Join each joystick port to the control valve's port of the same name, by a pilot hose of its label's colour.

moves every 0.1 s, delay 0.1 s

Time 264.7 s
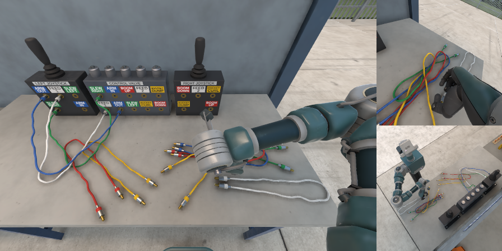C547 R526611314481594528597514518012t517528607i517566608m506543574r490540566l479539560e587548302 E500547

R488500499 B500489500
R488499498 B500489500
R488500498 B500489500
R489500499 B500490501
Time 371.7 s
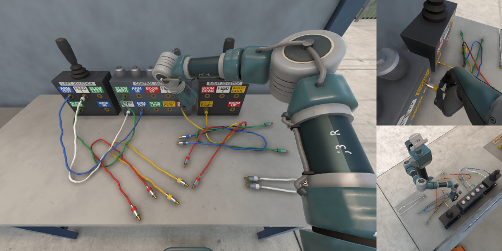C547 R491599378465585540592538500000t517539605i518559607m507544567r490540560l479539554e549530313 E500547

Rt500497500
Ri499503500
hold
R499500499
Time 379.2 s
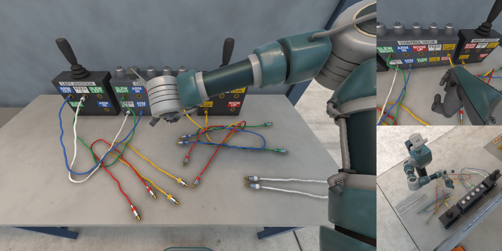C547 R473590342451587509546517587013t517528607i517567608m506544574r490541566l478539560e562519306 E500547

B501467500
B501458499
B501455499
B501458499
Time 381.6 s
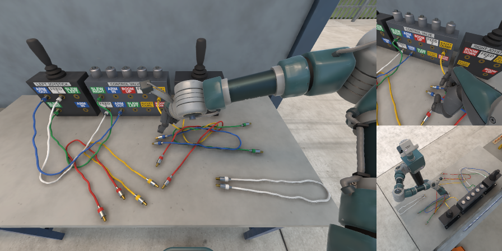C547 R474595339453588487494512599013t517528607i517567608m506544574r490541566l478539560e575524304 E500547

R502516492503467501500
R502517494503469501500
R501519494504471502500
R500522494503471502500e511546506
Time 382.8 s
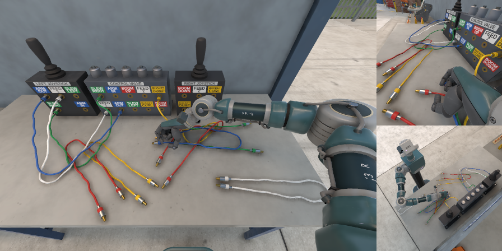C547 R477616333474588460417501556013t517528607i517567608m506544574r490541566l478539560e583558305 E500547

hold
hold
R496502495
R493505490
R489511484
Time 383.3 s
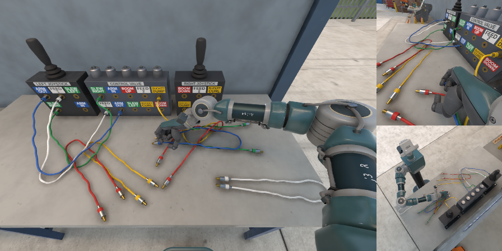C547 R477616332475588460417501556013t517528607i517567608m506544574r490541566l478539560e583559305 E500547

R488517482
R490520483500500499500
R493520486
R495517490
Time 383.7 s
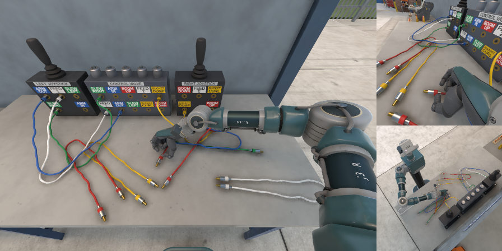C547 R473623326475588460417502556013t517528607i517567608m506544574r490541566l478539560e580560306 E500547

R497514494
R498510496
R499507498
hold
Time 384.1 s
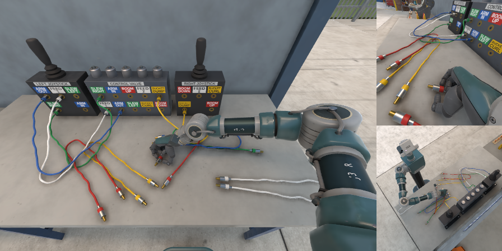C547 R471629323475588460417502556013t517528607i517567608m506544574r490541566l478539560e579563307 E500547

R499502499m500499501
hold
hold
R499500499t500502500i500498501m500500501
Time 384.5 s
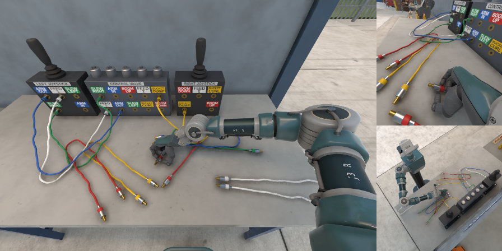C547 R471629324475588460417502556012t517528607i517566607m506543573r490541566l478539560e579563307 E500547

R498498499t500505500i500495501
R498497499
Ri501494500
Ri501494499
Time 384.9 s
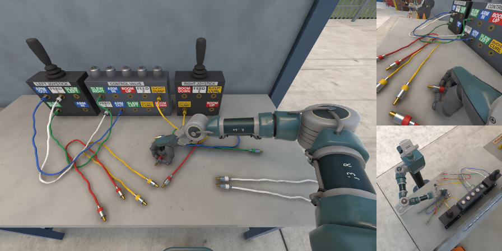C547 R471629323475588460417502556007t517531607i518563609m506543574r490541566l478539560e579563307 E500547

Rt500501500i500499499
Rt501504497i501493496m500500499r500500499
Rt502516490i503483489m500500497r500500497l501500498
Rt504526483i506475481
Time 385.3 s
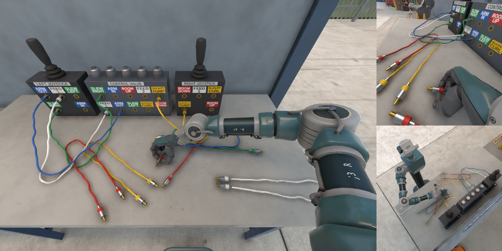C547 R471629323475588460417502556004t517532607i518560608m506543574r490541566l478539560e579563307 E500547

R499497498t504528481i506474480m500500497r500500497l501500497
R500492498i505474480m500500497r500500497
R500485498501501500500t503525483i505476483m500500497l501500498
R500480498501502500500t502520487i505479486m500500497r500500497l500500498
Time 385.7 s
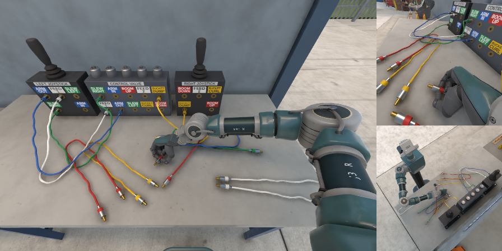C547 R471627323475588460417502556001t518534606i518558607m506543570r490541563l479539557e579562307 E500547

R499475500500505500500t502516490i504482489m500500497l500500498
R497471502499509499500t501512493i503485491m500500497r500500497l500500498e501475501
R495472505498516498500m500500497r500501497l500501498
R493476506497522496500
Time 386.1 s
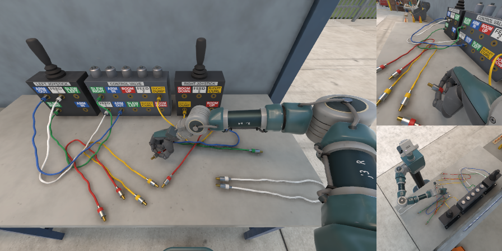C547 R471617324473588462421502562001t519534606i518558608m506543566r490540560l479540554e581555306 E500547

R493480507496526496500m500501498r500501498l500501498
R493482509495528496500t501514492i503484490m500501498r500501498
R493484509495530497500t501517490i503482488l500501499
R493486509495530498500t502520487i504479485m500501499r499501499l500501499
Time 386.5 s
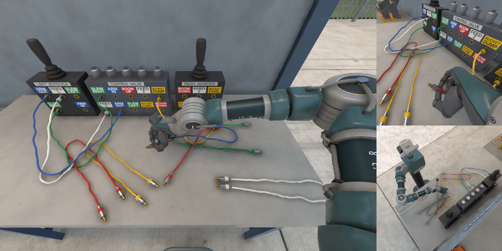C547 R468609327465588468447510585002t519534606i519558608m506544564r490542557l478541552e578544307 E500547

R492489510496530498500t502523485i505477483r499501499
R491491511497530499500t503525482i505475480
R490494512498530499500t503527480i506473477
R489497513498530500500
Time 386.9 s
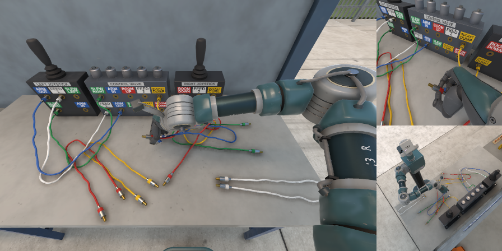C547 R465604333455587480488516598002t518534606i519558608m506545563r490543556l478542551e571542310 E500547

R489500514499530500500
R489501514500530500500
R490502514500530499500
R490504513500530499500
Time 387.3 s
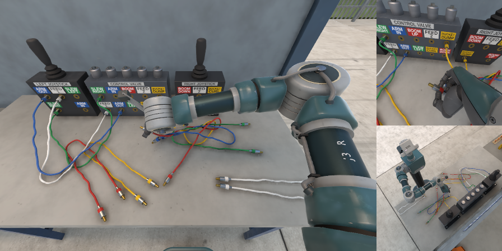C547 R461603339451587499530518594002t518535606i518559608m506545563r490543556l478542551e558542314 E500547

R490505513500530500500
R490505513501530500500
R491506514501530499500
R491506515500529499500e460514500
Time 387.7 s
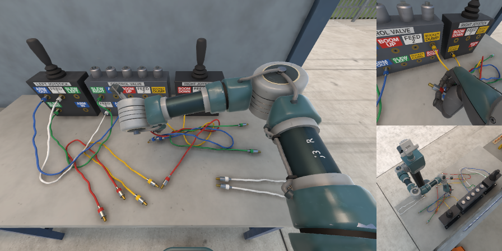C547 R457605346455587520567518572002t518535606i518559608m506545563r490543556l478542551e543544316 E500547

R491507515500529500500e465531500
R492508516500530500500
R495511520500530500500e463526494
R499514524501528500500
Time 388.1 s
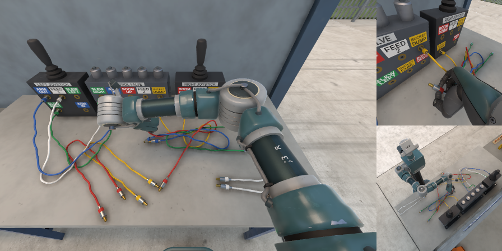C547 R455609354468587536591518538002t518535606i518559608m506545563r490543556l478542551e527554316 E500547

R509520526501524500500
R519523527501519500500t504528480i507471477
R525521526500511500500
R525513522500504500500
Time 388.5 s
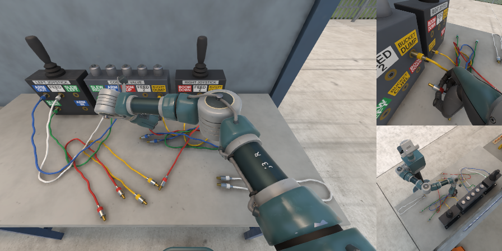C547 R459614365483587546598517504001t518535606i518559608m506545563r490543556l478542551e517559313 E500547

R519505517
R512502511
R505500506
hold
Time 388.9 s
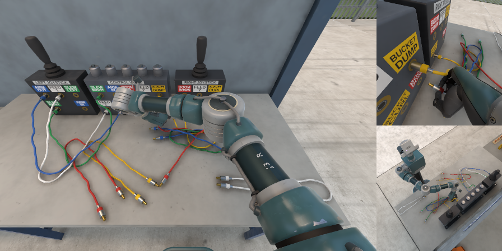C547 R466618373485587546599517501001t518536606i518559609m506545563r490543556l478542551e520561314 E500547

hold
R501500499
hold
hold
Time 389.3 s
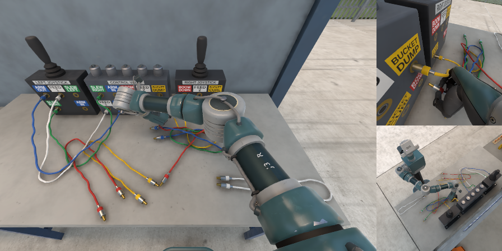C547 R467618374485587547599517501001t518536606i518559609m506545563r490543556l478542551e520561314 E500547

hold
hold
hold
hold
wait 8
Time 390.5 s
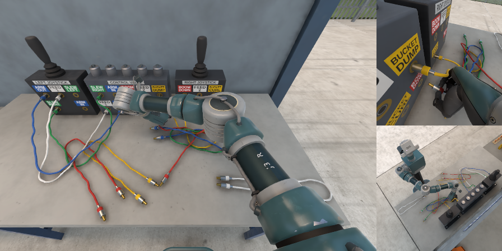C547 R467618374485587547599517501001t518536606i518559609m506545563r490543556l478542551e520561314 E500547

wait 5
R500501503500499501500
R499503506499498501500
R499505507
R499505507499498501500e495508499
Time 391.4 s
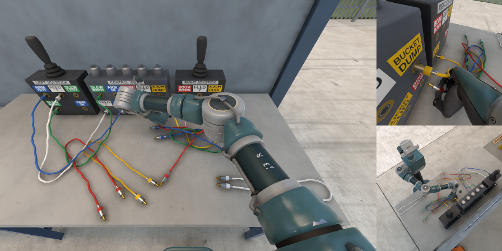C547 R467619375484587546599517502001t518536606i518559609m506545563r490543556l478542551e520561314 E500547

R500503507e496509499
R501502506e497507499
R501501506500499500500e498504498
R500501506
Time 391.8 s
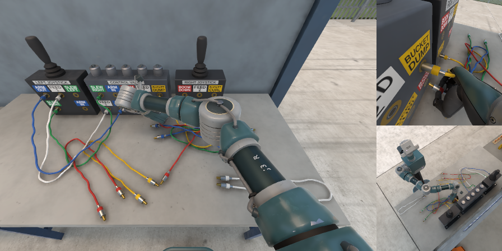C547 R466620378484588545598517503001t518536606i518559609m506545563r490543556l478542551e518563313 E500547

R500500506
R500500505
hold
hold
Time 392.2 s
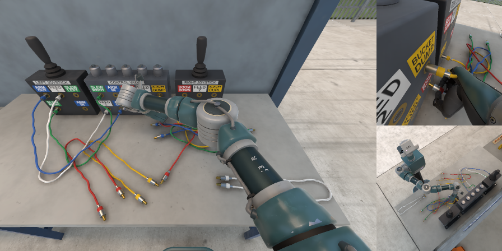C547 R466620380484588546599517503001t518536606i518559609m506545563r490543556l478542551e517564313 E500547

hold
hold
hold
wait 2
R501498501
